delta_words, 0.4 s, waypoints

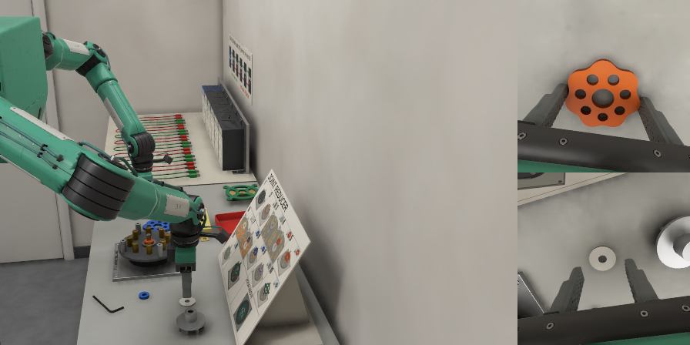R -167 793 1244, -1 100 0, 9 0 -100, 53. L -377 831 1812, 0 100 0, 34 0 -94, 91. Base. Camera 843, 0 37 93, 100 -1 0

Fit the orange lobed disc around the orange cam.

R right 0 L up 5 near 1 tipaway 0 close 12 B500500500
